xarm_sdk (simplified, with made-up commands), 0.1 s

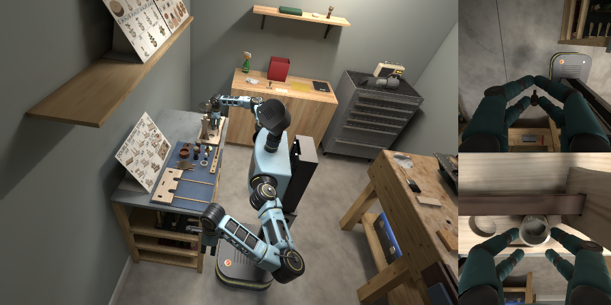R 379 -608 60, -7 0 -100, -1 -100 0, 41, tips 18 -28 131, 19 29 131, -19 24 131, -19 -25 131. L 261 416 220, 0 1 -100, 0 -100 -1, 0, tips 19 6 130, 19 -7 130, -19 -13 131, -19 12 131. Base. Camera 229 875 1155, 1 -74 -67, -99 -11 11
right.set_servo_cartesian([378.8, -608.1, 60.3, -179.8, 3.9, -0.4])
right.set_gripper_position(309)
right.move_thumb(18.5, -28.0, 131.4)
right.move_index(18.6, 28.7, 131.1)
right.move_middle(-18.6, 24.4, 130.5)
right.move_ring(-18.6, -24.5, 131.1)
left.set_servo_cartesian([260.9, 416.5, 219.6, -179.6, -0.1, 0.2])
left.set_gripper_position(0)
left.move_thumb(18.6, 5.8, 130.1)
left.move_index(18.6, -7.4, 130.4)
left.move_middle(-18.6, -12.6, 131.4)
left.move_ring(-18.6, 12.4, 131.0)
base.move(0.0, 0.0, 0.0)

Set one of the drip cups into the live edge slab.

right.set_servo_cartesian([378.6, -608.6, 56.7, -179.9, 3.9, -0.4])
right.set_gripper_position(193)
right.move_thumb(18.5, -25.6, 131.1)
right.move_index(18.6, 24.5, 130.3)
right.move_middle(-18.6, 25.0, 131.3)
right.move_ring(-18.6, -24.7, 131.2)
left.set_servo_cartesian([260.8, 416.6, 219.5, -179.7, -0.1, 0.2])
left.move_thumb(18.6, 4.0, 129.4)
left.move_index(18.6, -3.8, 128.7)
left.move_middle(-18.6, -7.1, 129.6)
left.move_ring(-18.6, 6.7, 129.6)
base.move(0.0, 0.1, 0.0)
